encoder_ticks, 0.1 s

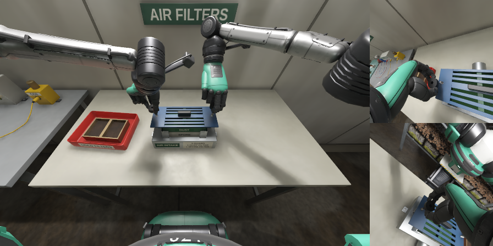R joints 108 21 -101 68 127 -114 -134, 478 -107 981, 0 0 -100, -100 -7 0, 24, tips 15 27 124, 24 66 125, 7 66 125, -10 42 56, -22 42 51. L joints 123 36 -109 120 72 -95 119, 466 112 981, 1 0 -100, -79 -61 -1, 24, tips 15 -27 124, 24 -66 125, 6 -67 125, -11 -43 56, -22 -42 51. Torso joints 229. Base. Head 0 41. Camera 145 0 1275, 65 0 -76, 0 -100 0
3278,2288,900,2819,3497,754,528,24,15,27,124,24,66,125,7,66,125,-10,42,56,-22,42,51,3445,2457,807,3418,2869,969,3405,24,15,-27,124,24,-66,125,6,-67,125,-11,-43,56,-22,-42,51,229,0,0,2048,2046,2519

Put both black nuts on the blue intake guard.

3283,2290,902,2824,3498,754,534,9,16,43,120,23,57,123,6,59,122,-10,42,56,-22,42,50,3442,2382,808,3319,2948,887,3537,9,16,-43,120,23,-58,123,6,-60,123,-11,-43,56,-22,-42,51,226,0,0,2048,2046,2519
